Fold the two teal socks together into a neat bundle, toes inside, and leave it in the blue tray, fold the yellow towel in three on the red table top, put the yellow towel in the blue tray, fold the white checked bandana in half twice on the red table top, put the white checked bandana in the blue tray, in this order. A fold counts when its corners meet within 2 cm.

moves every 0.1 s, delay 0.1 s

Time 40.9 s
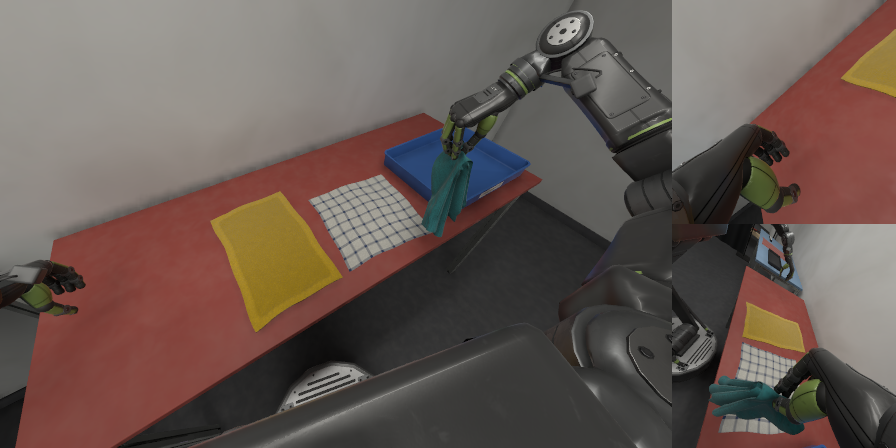C551 R566578366500600500400500491003t514534625i521551626m504552626r488547621l473549610e614552307 L365613297500600500546500411040t515481624i521426625m504426625r488425621l472423609e371548201

B509444515
B509449514
R499497497500500500500 B508455513
B506462511
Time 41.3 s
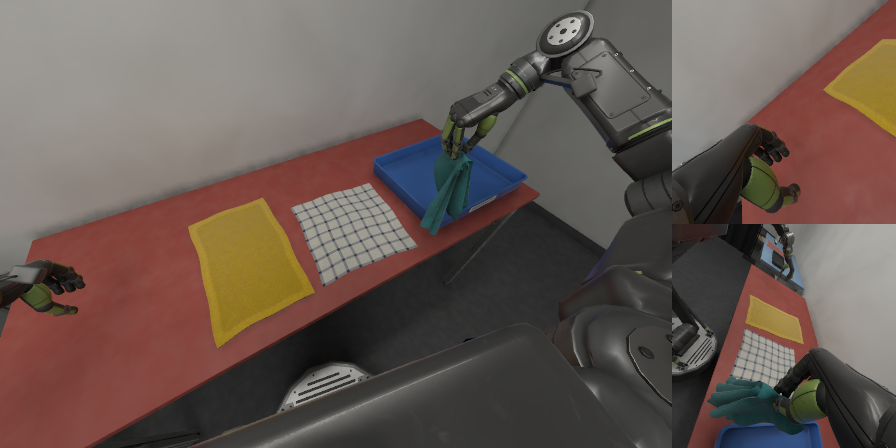C551 R566578365500600500400500491003t514534625i521551626m504552626r488547621l473549610e612552305 L365613297500600500546500411040t515481624i521426625m504426625r488425621l472423609e370548200

R497498498 B505471508
B504480506
B502489503
hold
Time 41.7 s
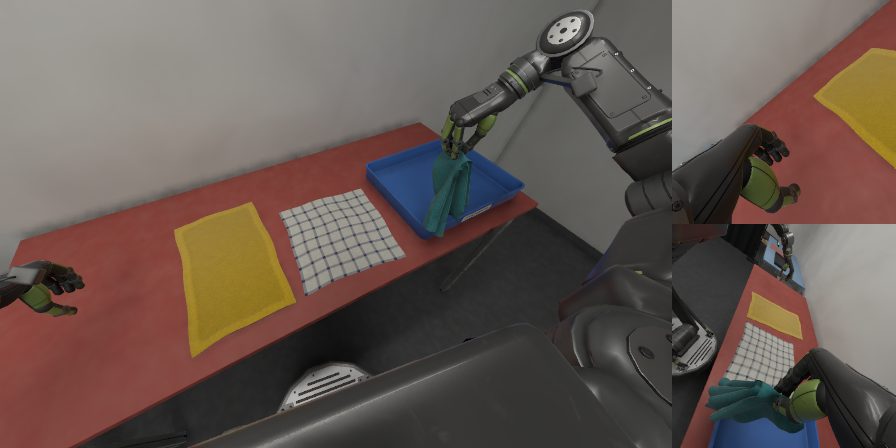C551 R566578365500600500400500491003t514534625i521551626m504552626r488547621l473549610e610552304 L365613297500600500546500411040t515481624i521426625m504426625r488425621l472423609e367548199

B500499500
B500498501
B500496501
B501495501
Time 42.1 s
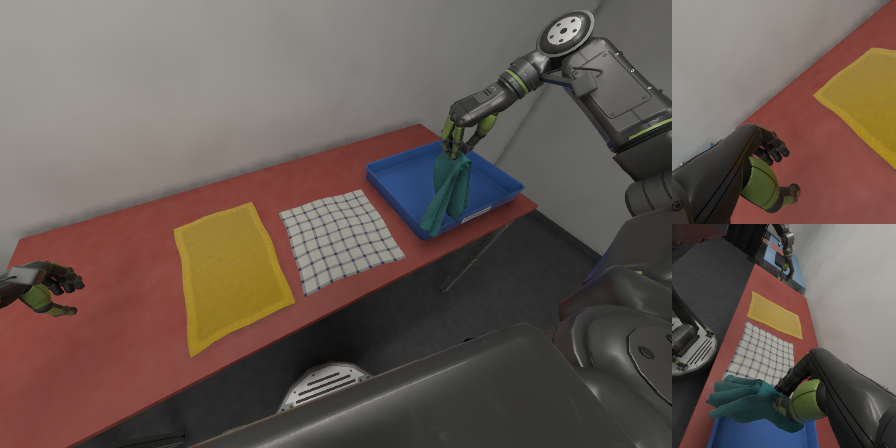C551 R567577365501600500400501491003t514534625i521551626m504552626r488547621l473549610e613552305 L366614297500600500547500411040t515481624i521426625m504426625r488425621l472423609e369548201

B501493502
B501492502
B501492502
B502492503
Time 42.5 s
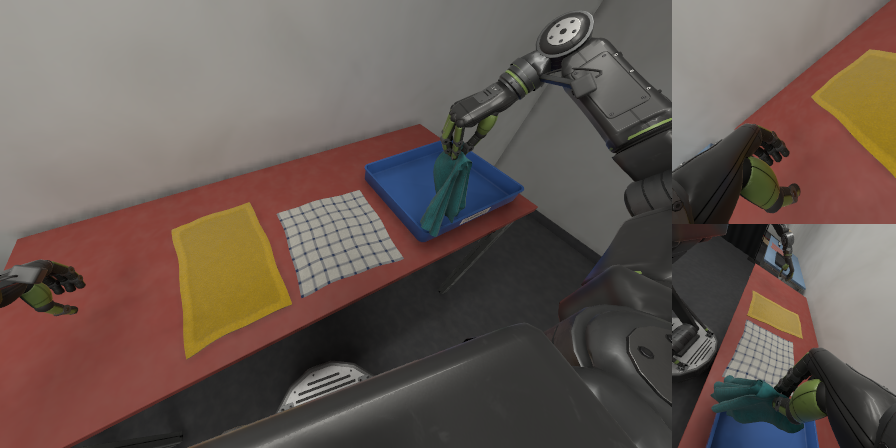C551 R566578365500600500400500491003t514534625i521551626m504552626r488547621l473549610e612552304 L366614297500600500546500411040t515481624i521426625m504426625r488425621l472423609e369548200

B502491503
B502490503
B501490503
B501490503
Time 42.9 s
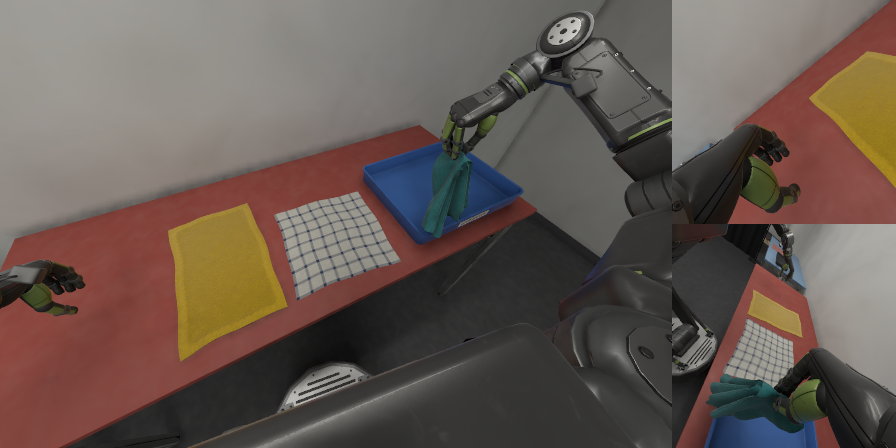C551 R567577365500600500400500491003t514534625i521551626m504552626r488547621l473549610e612552304 L366614297500600500546500411040t515481624i521426625m504426625r488425621l472423609e369548200

B502490502
B502490503
B502490503
B501491503
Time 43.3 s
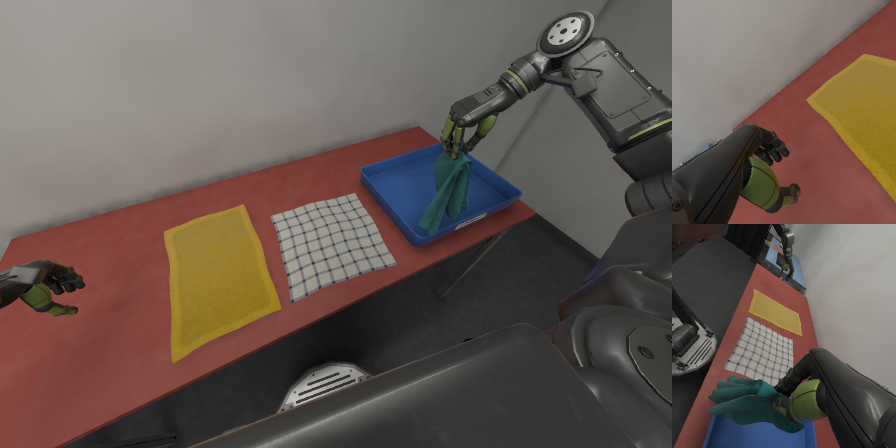C551 R566578365500600500400500491003t514534625i521551626m504552626r488547621l473549610e612552305 L366614297500600500546500411040t515481624i521426625m504426625r488425621l472423609e369548200

B501492502
B501493502
B501494501
B501495501
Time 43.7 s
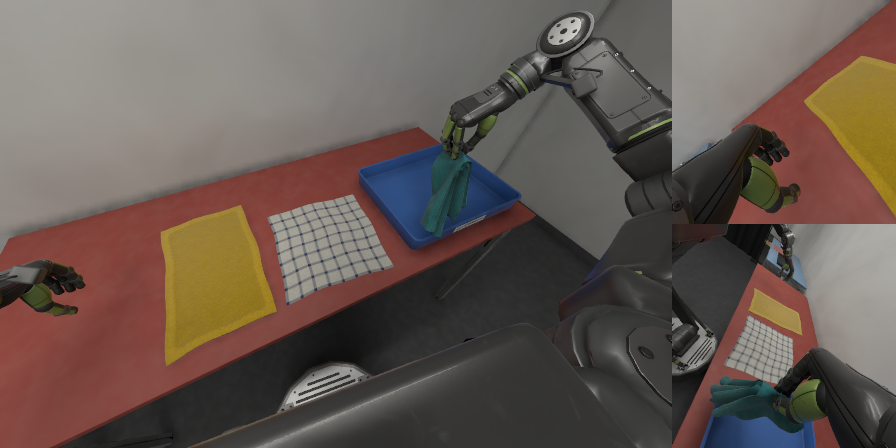C551 R566578365500600500400500491003t514534625i521551626m504552626r488547621l473549610e612552304 L366613297500600500546500411040t515481624i521426625m504426625r488425621l472423609e368548200

B501497501
B501498501
hold
B500495501
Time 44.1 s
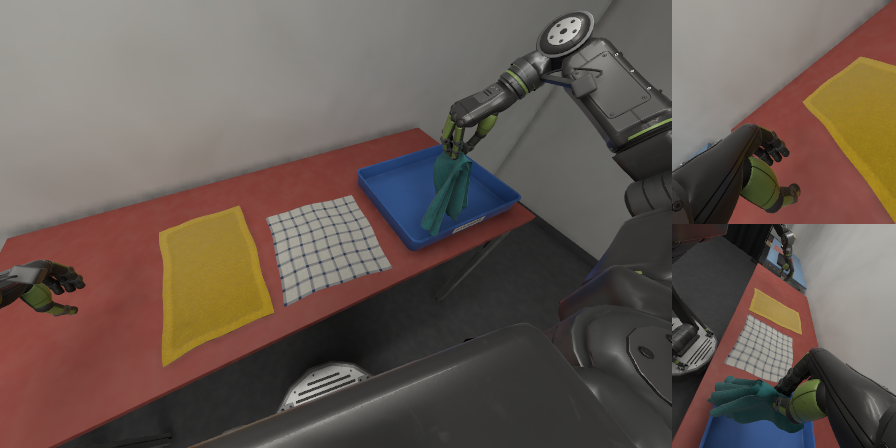C551 R566578365500600500400500491003t514534625i521551626m504552626r488547621l473549610e611552304 L366614297500600500546500411040t515481624i521426625m504426625r488425621l472423609e368548200

B502487504
B504477507
L505497501500500501500 B506467509
B507458511
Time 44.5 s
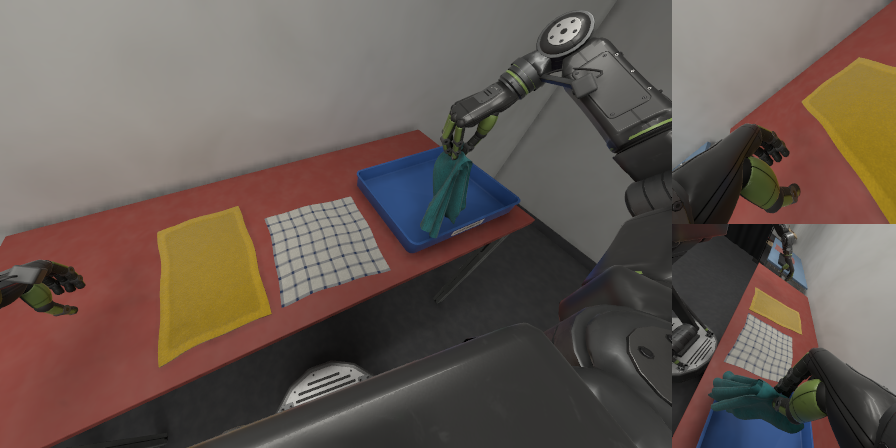C551 R567577366501600500400501491003t514534625i521551626m504552626r488547621l473549610e615552307 L367614298501600500546500411040t515481624i521426625m504426625r488425621l472423609e372548202

B508451514
L501499500 B509446516
B510443516
B511441517
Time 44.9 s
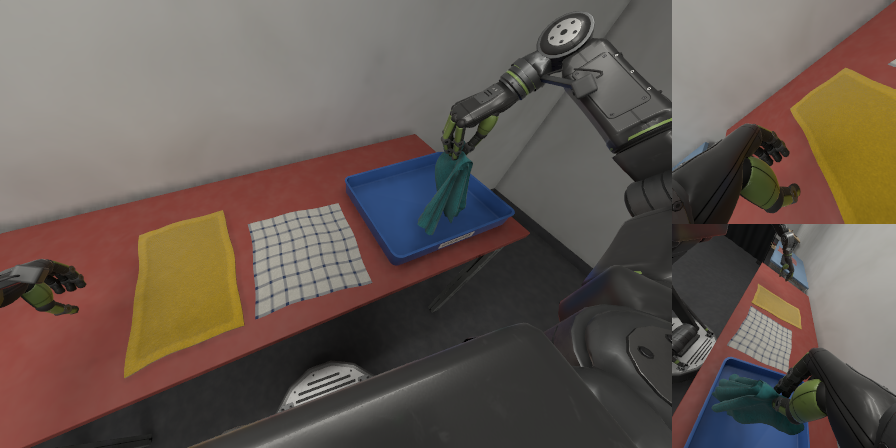C551 R567578365500600500400500491003t515534625i521551626m504552626r488547621l473549610e614552307 L366613298500600500546500411040t515481624i521426625m504426625r488425621l472423609e371548201

B511442517
B510444516
B509447514
B508454513
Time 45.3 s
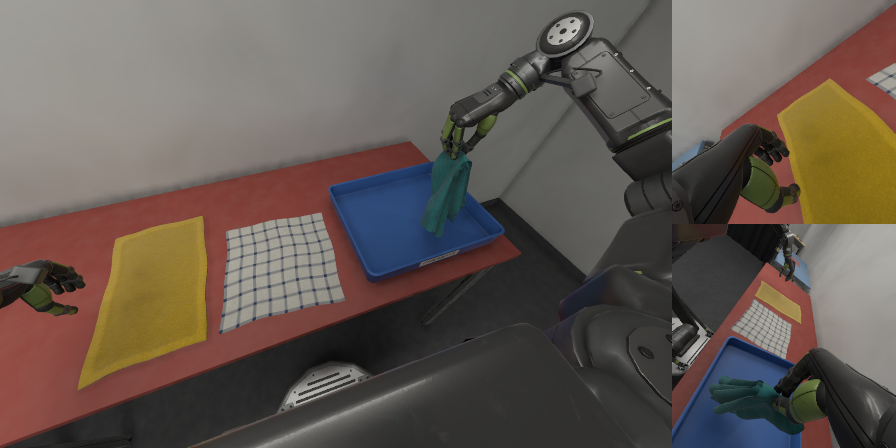C551 R566578365500600500400500491003t515534625i521551626m504552626r488547621l473549610e613552306 L365614297500600500546500411040t515481624i521426625m504426625r488425621l472423609e370548201

B507461511
B505471509
B503481506
B501491503
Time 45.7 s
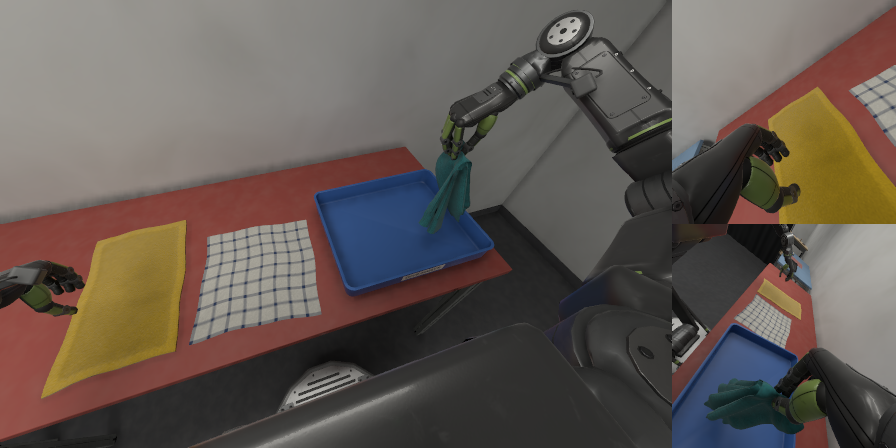C551 R566578365500600500400500491003t515534625i521551626m504552626r488547621l473549610e610552304 L365613297500600500546500411040t515481624i521426625m504426625r488425621l472423609e368548199

hold
hold
hold
hold
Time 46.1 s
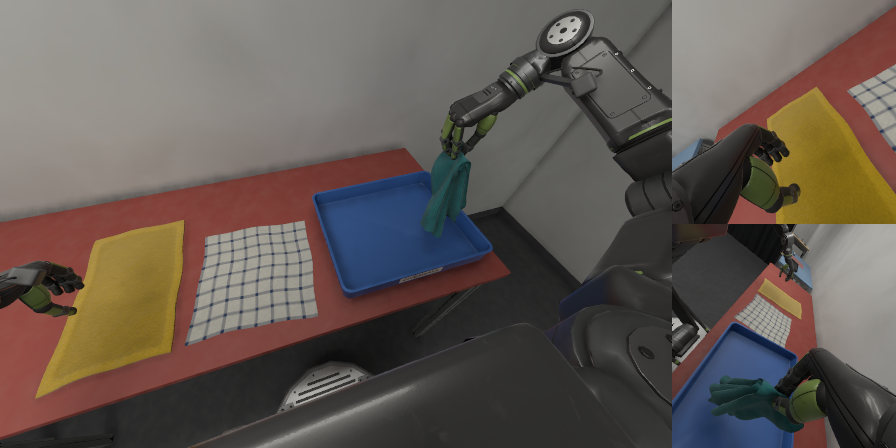C551 R566577365501600500400501491002t515534625i521551626m504552626r488547621l473549610e612552304 L365614297500600500547500411040t515481624i521426625m504426625r488425621l472423609e369548200

hold
hold
hold
hold
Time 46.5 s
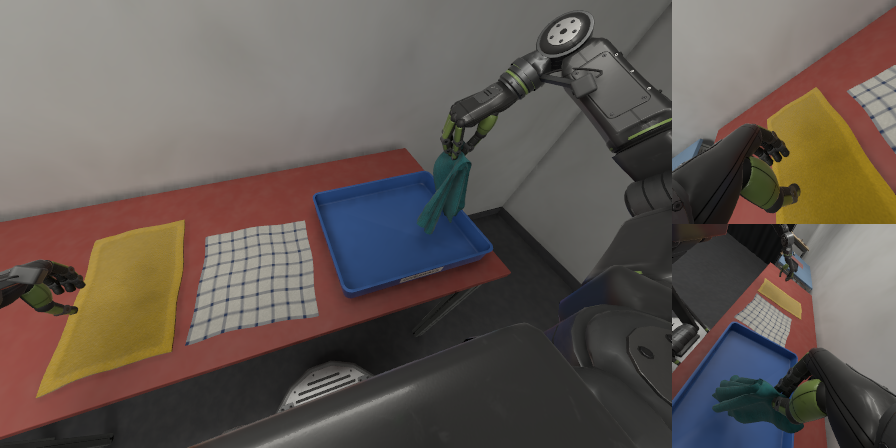C551 R566578365500600500400500491002t515534625i521551626m504552626r488547621l473549610e611552304 L366613297500600500546500411040t515481624i521426625m504426625r488425621l472423609e368548200

hold
hold
hold
hold
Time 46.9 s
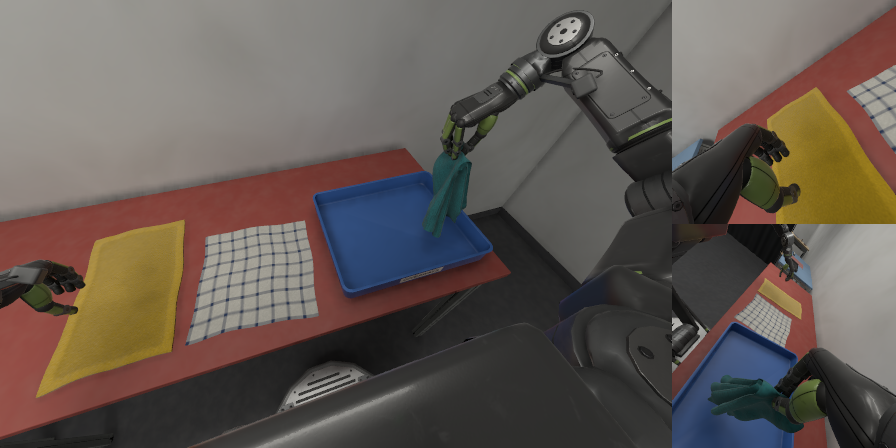C551 R567577365500600500400500491002t515534625i521551626m504552626r488547621l473549610e612552304 L366614297500600500546500411040t515481624i521426625m504426625r488425621l472423609e368548200

hold
hold
hold
hold
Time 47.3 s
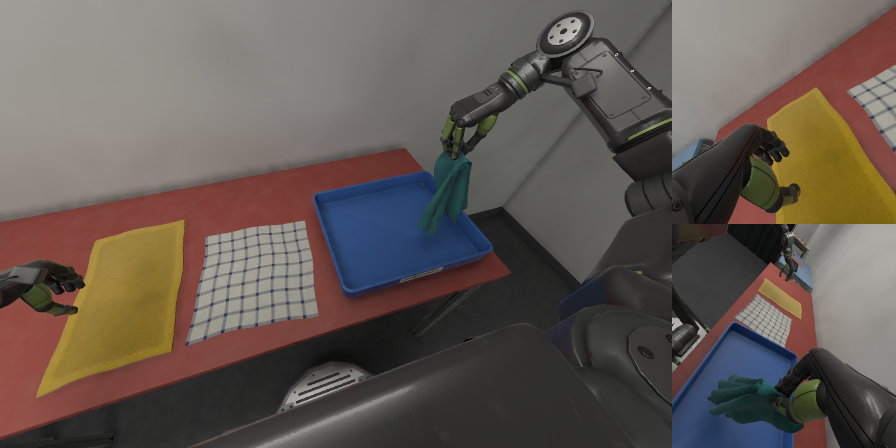C551 R567578365500600500400500491002t515534625i521551626m504552626r488547621l473549610e612552304 L366614297500600500546500411040t515481624i521426625m504426625r488425621l472423609e368548200

hold
hold
hold
hold
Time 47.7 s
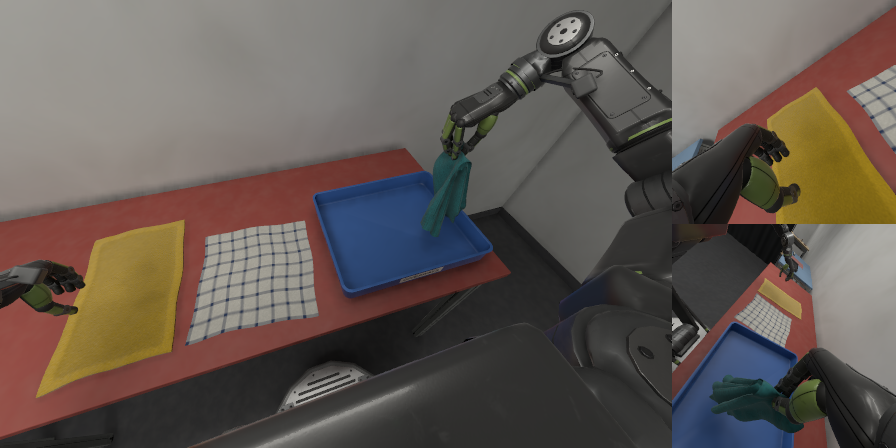C551 R567577365500600500400500491002t515534625i521551626m504552626r488547621l473549610e612552304 L366614297500600500546500411040t515481624i521426625m504426625r488425621l472423609e368548200

hold
hold
hold
hold
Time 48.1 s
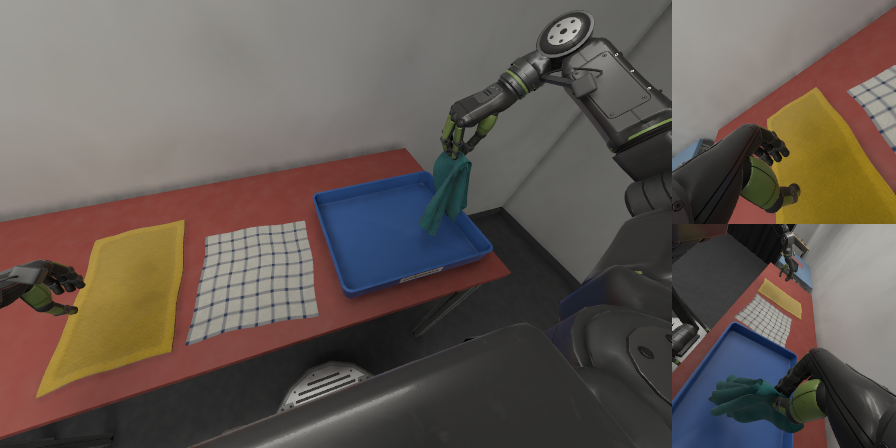C551 R567577365500600500400500491002t515534625i521551626m504552626r488547621l473549610e612552304 L366614297500600500546500411040t515481624i521426625m504426625r488425621l472423609e368548200

hold
hold
hold
hold
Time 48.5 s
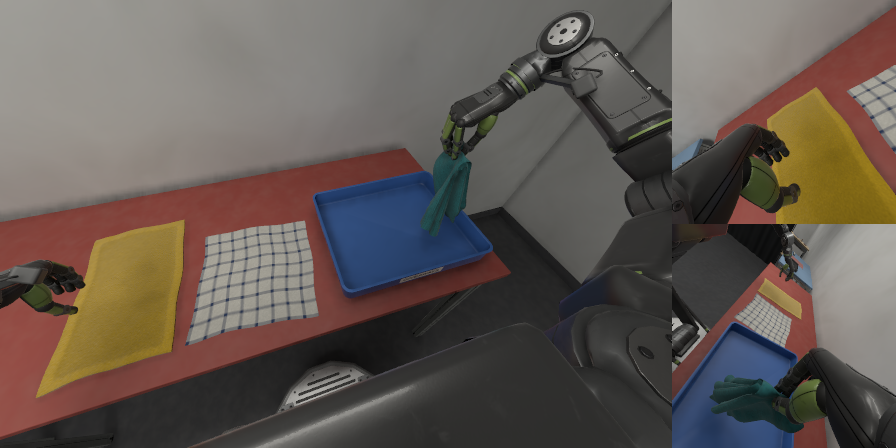C551 R567577365500600500400500491002t515534625i521551626m504552626r488547621l473549610e612552304 L366614297500600500546500411040t515481624i521426625m504426625r488425621l472423609e368548200

hold
hold
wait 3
R502500499500499500500
R512508501500496500500
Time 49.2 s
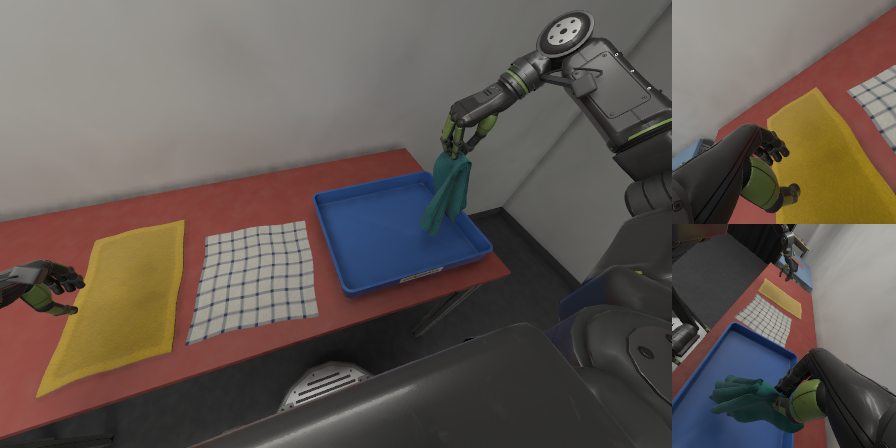C551 R567578365500600500400500491003t515534625i521551626m504552626r488547621l473549610e612552304 L366614297500600500546500411040t515481624i521426625m504426625r488425621l472423609e368548200

R523516503500492500500
R530521504500489500500
R531523504501488500500
R522529502501490500500
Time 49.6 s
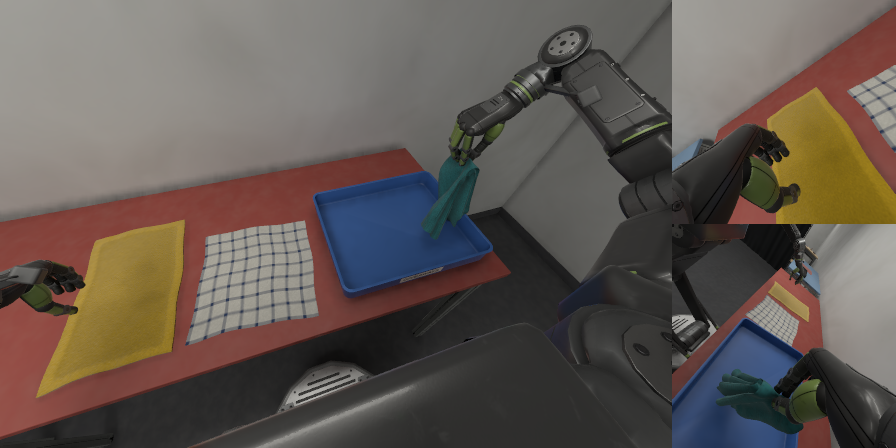C551 R577585367500600500402500478002t515534625i521551626m504552626r488547621l473549610e610554305 L366614297500600500546500411040t515481624i521426625m504426625r488425621l472423609e368548200

R509534499500493499500
R495536495
R485535492
R479532489
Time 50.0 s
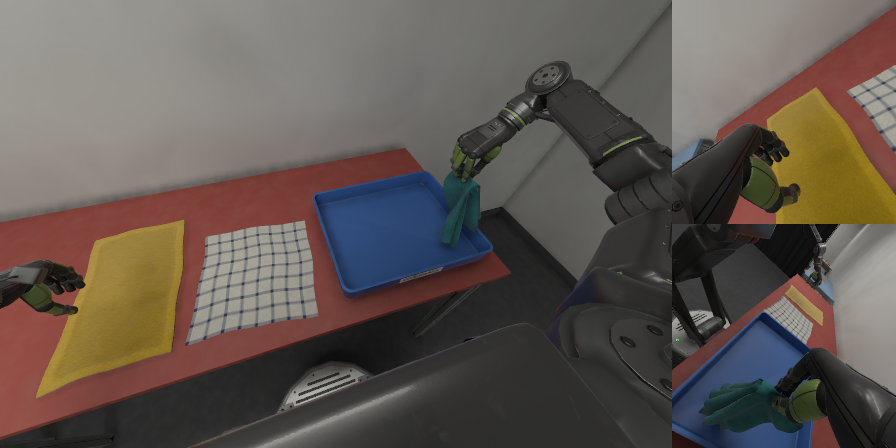C551 R579601366500600500405500470002t516534625i521551626m504552626r488547621l473549610e611559304 L366614297500600500546500411040t515481624i521426625m504426625r488425621l472423609e368548200

R476529488
R474529487
R474528487e502503497
R474528486
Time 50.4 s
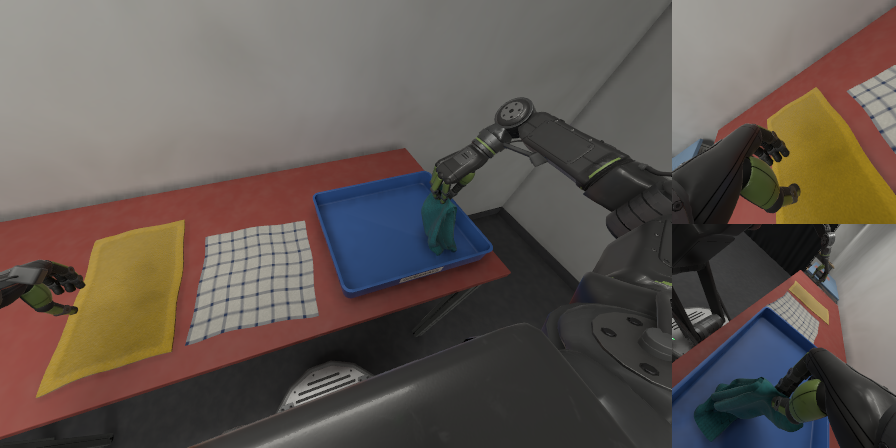C551 R568614361501600500405501470002t516534625i521551626m504552626r488547621l473549610e612561302 L366614297500600500546500411040t515481624i521426625m504426625r488425621l472423609e368548200

R475528486
R474529487500500501500
R473528488
R471526489
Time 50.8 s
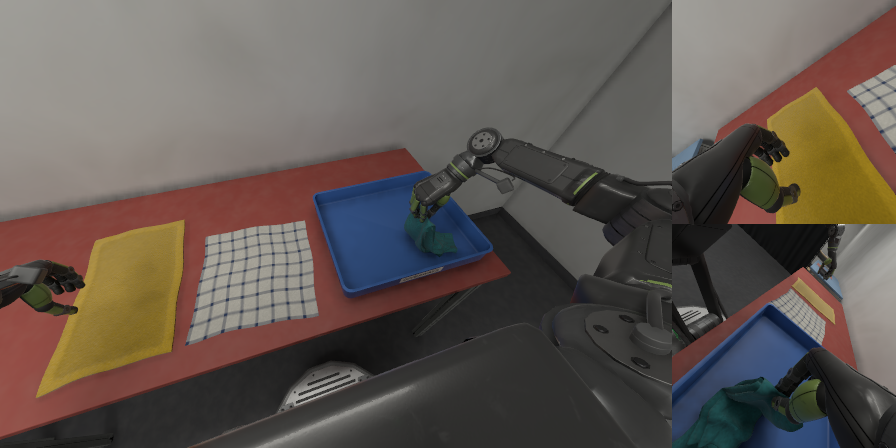C551 R557627356500600500405500470002t516534625i521551626m504552626r488547621l473549610e612565302 L366614297500600500546500411040t515481624i521426625m504426625r488425621l472423609e368548200

R471523490
R475515491
R483503492
R502487497
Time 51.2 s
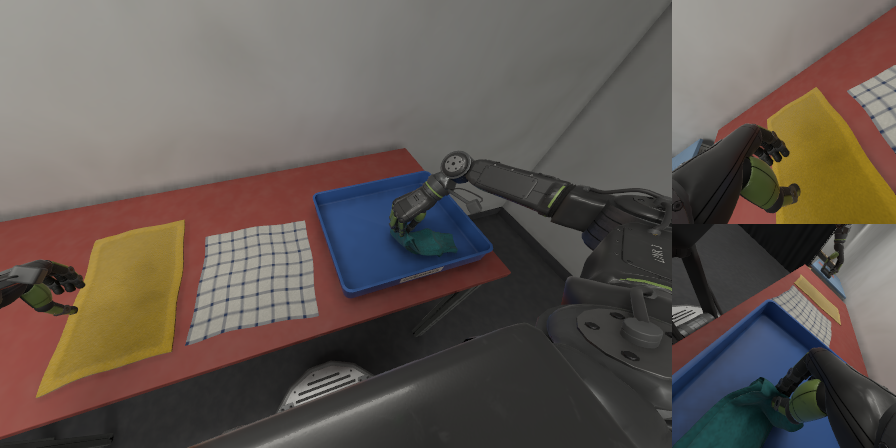C551 R545636352500600500405500470002t516534625i521551626m504552626r488547621l473549610e609569304 L366614297500600500546500411040t515481624i521426625m504426625r488425621l472423609e368548200

R521476502
R533476504
R538482505
R540490506
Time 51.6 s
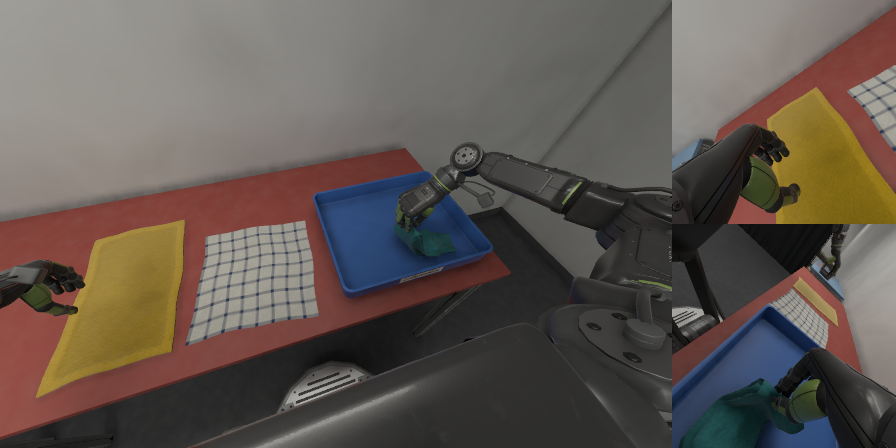C551 R554628353500600500405500470002t516534625i521551626m504552626r488547621l473549610e614564300 L366614297500600500546500411040t515481624i521426625m504426625r488425621l472423609e368548200

R541497506
R540504506
R539510506
R534518504e499501501
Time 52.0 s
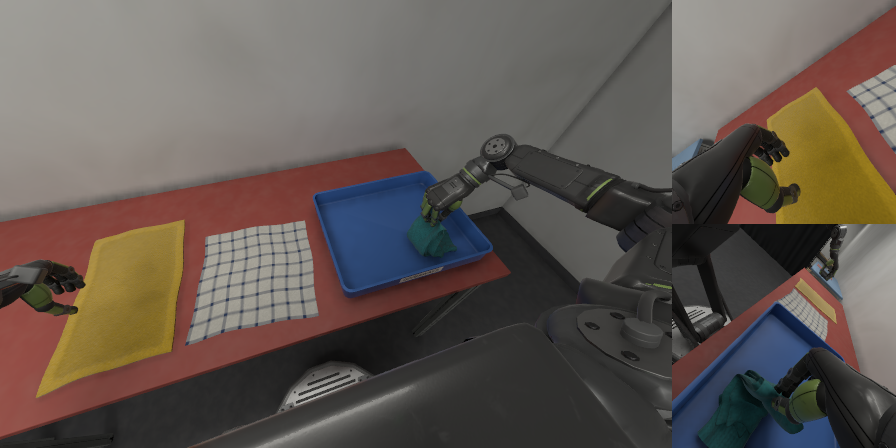C551 R572628356499600500405499470002t516534625i521551626m504552626r488547621l473549610e615564298 L366614297500600500546500411040t515481624i521426625m504426625r488425621l472423609e368548200

R527524503
R519524503
R512521501
R505511500
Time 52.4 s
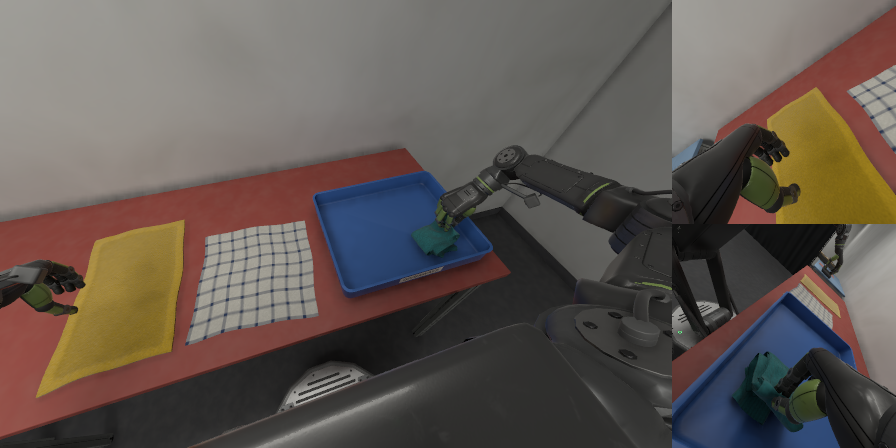C551 R582638358499600500405499470002t516534625i521551626m504552626r488547621l473549610e613566300 L366614297500600500546500411040t515481624i521426625m504426625r488425621l472423609e368548200

R501502499501500499500
hold
hold
hold
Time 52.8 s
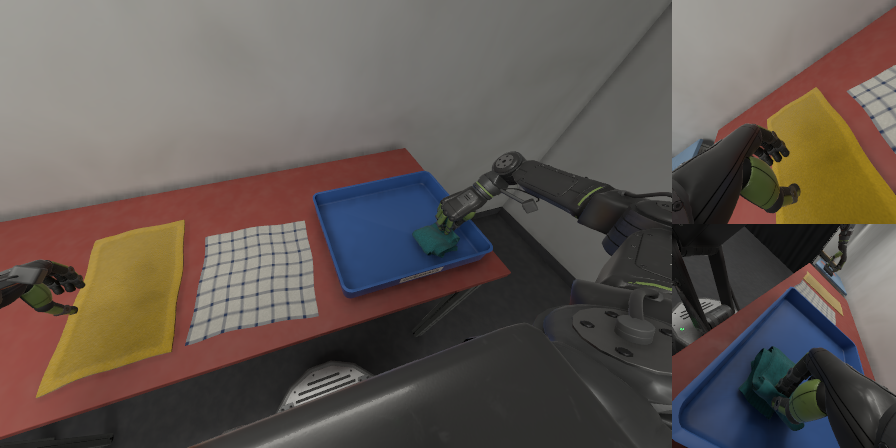C551 R583640358500600500405500470002t516534625i521551626m504552626r488547621l473549610e613567300 L366614297500600500546500411040t515481624i521426625m504426625r488425621l472423609e368548200

hold
R501499500
R502499500t501516495i500495498m500500499r499507501l498506501
R502498500t500498499i501512502m500513500r499514501l498518501
R502498500t499486499i500521500m500519500r499523501l499525500
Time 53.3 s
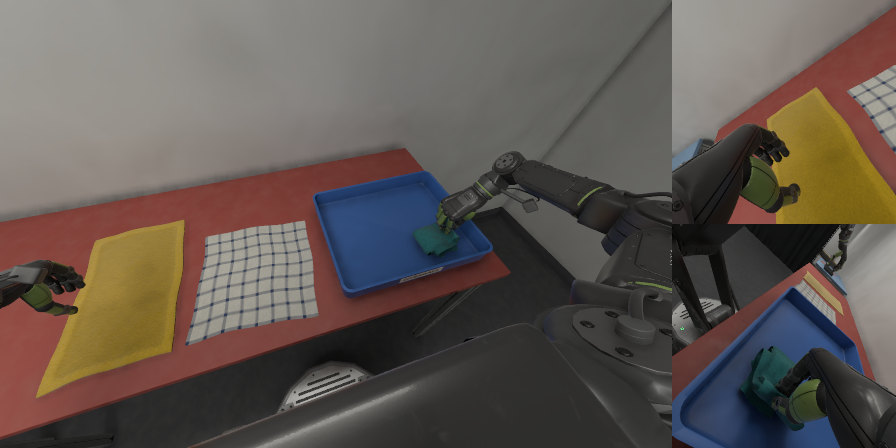C551 R584640358500600500405500470003t516535625i521552626m504554626r487551622l472552610e613567300 L366614297500600500546500411040t515481624i521426625m504426625r488425621l472423609e368548200

R502498500t499483499i500522500m500516499r500518500l501518499
R502498499i500517498m500512500r501510499l501508499
R502498499t500495500i500507498r501507499l501505499
R503499500m500503500
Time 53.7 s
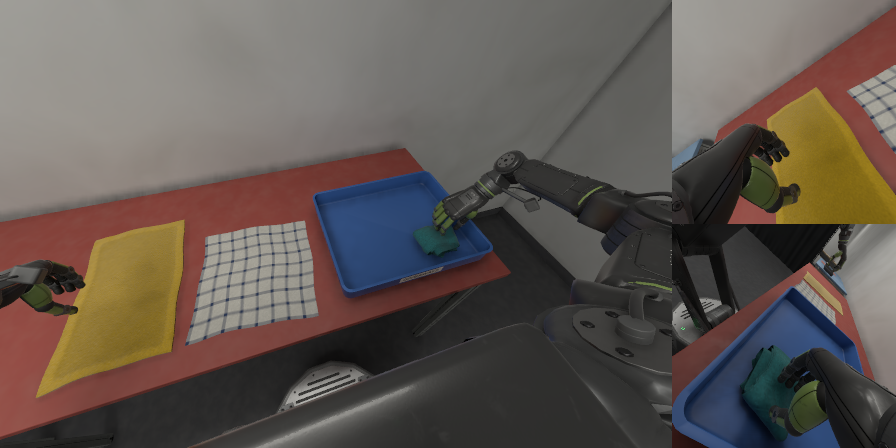C551 R584639358500600500405500470039t515519624i521575626m504573625r487571622l472573610e613567300 L366614297500600500546500411040t515481624i521426625m504426625r488425621l472423609e368548200

R503499500
R502498500
R502498500
R502496500500501500500
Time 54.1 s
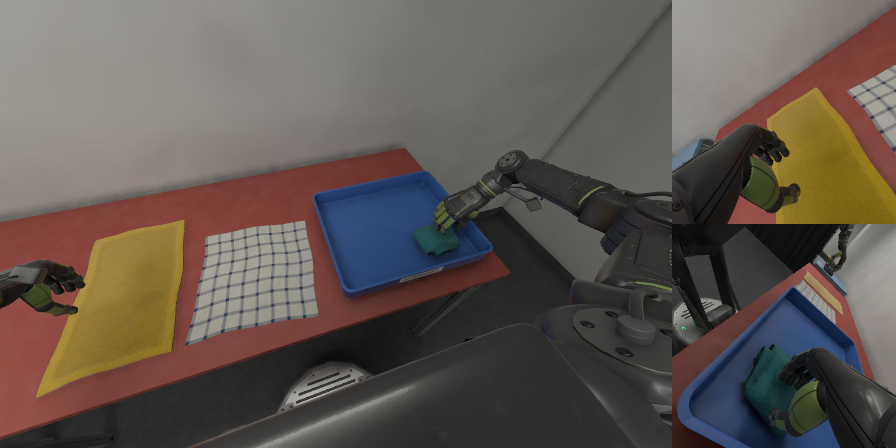C551 R586639359500600500405500470040t515519624i521575625m504574625r488575621l472577609e613567300 L366614297500600500546500411040t515481624i521426625m504426625r488425621l472423609e368548200

R499483499500504500500 L501499500
R495469499500508500500 L503500502
R486464501500513500500 L510501507500502500500
R475467502500517500500 L517502513500503500500
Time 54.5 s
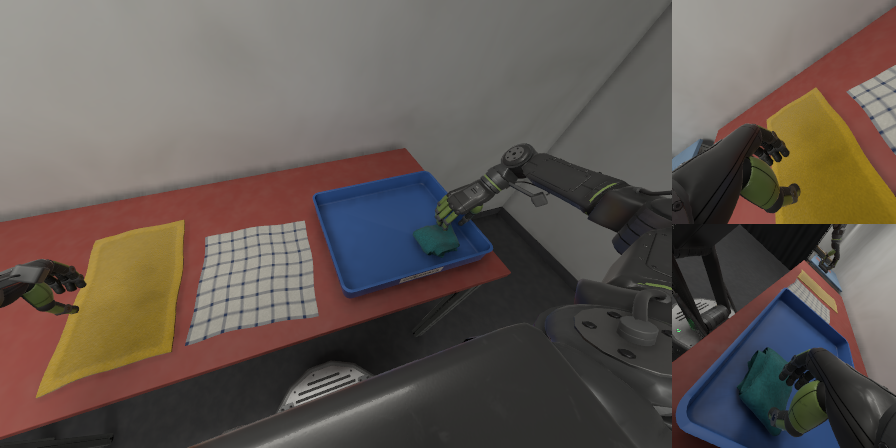C551 R584631359500600500402500479040t515519624i521575625m504574625r488575621l472577609e616562296 L367614298500600500546500411040t515481624i521426625m504426625r488425621l472423609e368551202

R463478504500519501500 L523503520500503500500
R455490505500519501500 L528504525500504500500
R449497506499518500500 L532505528500505500500
R448500507500518501500 L534506528500505500500
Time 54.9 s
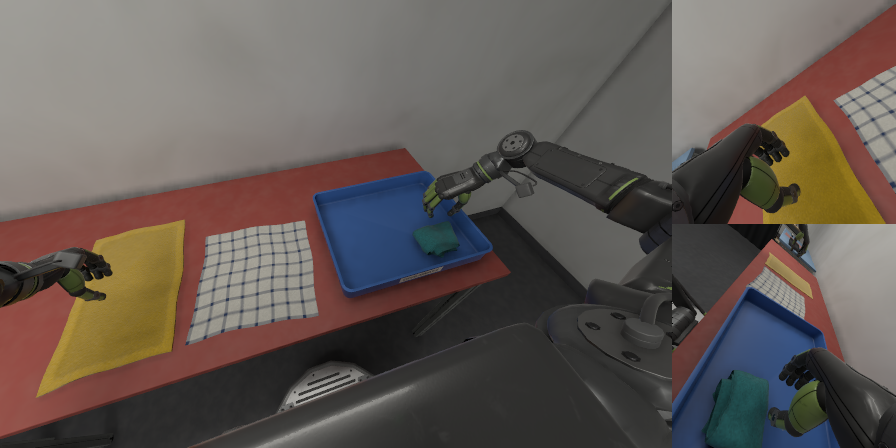C551 R567623361501600500400501506040t515519624i521575625m504574625r488575621l472577609e617561296 L378616308500600500541500409040t515481624i521426625m504426625r488425621l472423609e367564213

R448501506500519501500e492503512 L534505528500505500500
R448500505500519501500e489503516 L534505527500505500500
R448500505500518501500 L533505528501505500500
R448501505500518500500 L533505528501505500500
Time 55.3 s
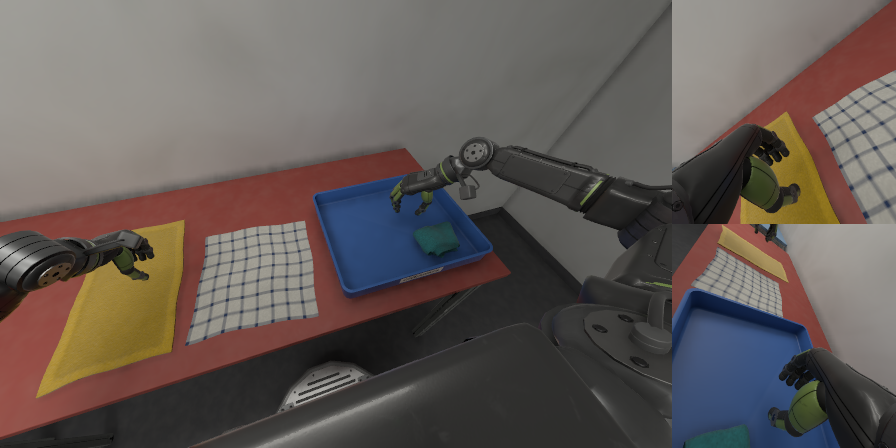C551 R544624364501600499406501533040t515519624i521575625m504575625r488575621l472577609e612563301 L393618320500600499534499406040t515481624i521426625m504426625r488425621l472423609e370578229

R447501506500519500500 L534505528500505500500e513518538
R447500506500519501500 L534505528500505500500
R448501505500519501500 L534505528500505500500
R449501506500519500500 L534505527500505500500
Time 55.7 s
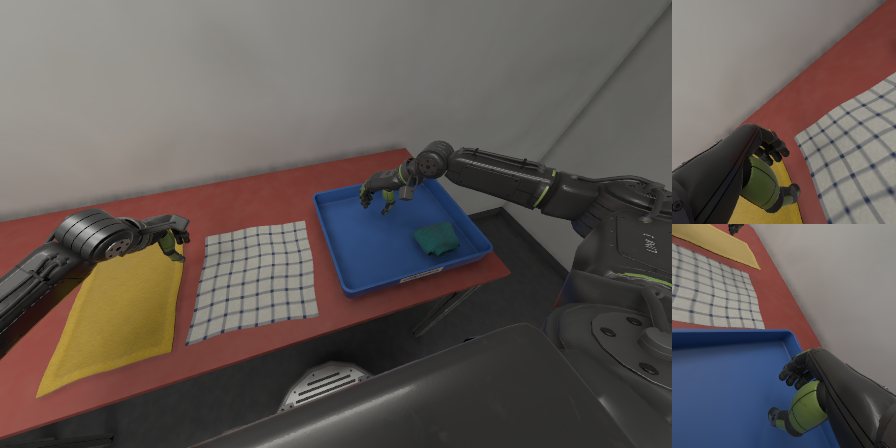C551 R521625367501600499419501558040t515519624i521575625m504575625r488575621l472577609e601568312 L408621333500600499526499404040t515481624i521426625m504426625r488425621l472423609e377585245

R448501506500519500500 L534504528501505500500
R449500506500519500500 L533505528501505500500
R452500505500517500500e454509523 L531505526500504500500
R457500505500515500500 L527504523500504500500
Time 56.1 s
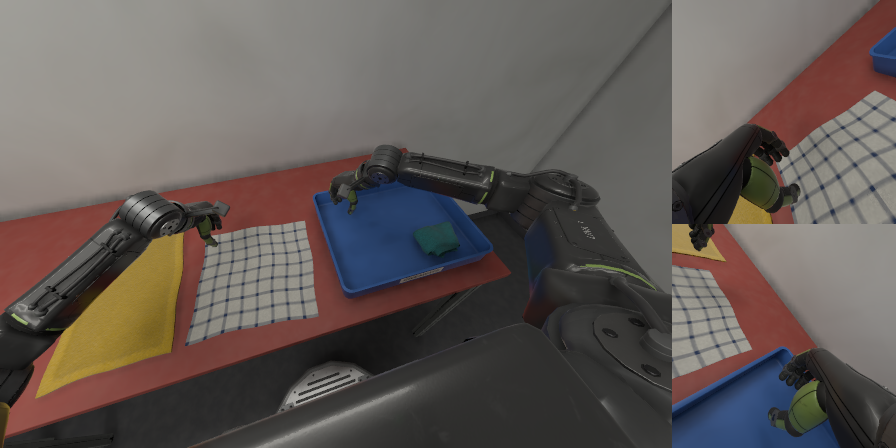C551 R498626370501600499438502578040t515519624i521575625m504575625r488575621l472577609e582573323 L423623346500600499519499402040t515481624i521426625m504426625r488425621l472423609e386590260

R465500504500513500500 L523502518
R475500502501510500500 L516501512501502500500
R487499500501505500500 L509500506
hold
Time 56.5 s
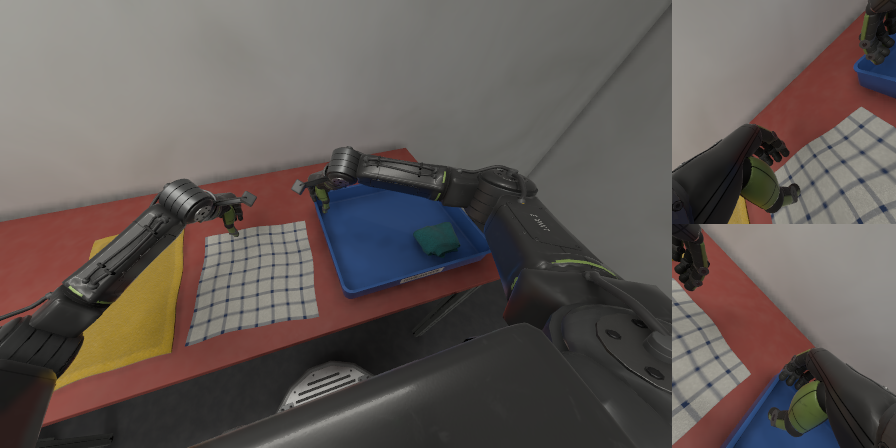C551 R485626371501600499452501588040t515519624i521575625m504575625r488575621l472577609e570575327 L431625353500600499515499401040t515481624i521426625m504426625r488425621l472423609e392591266

hold
hold
hold
hold
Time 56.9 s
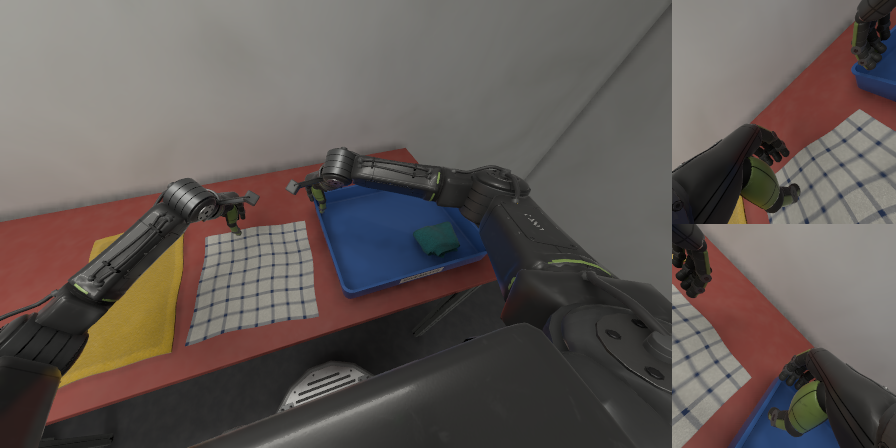C551 R484626372501600499453501588040t515519624i521575625m504575625r488575621l472577609e570575327 L432625354500600499515499401040t515481624i521426625m504426625r488425621l472423609e392591266

L499499498
hold
hold
hold
B500502500
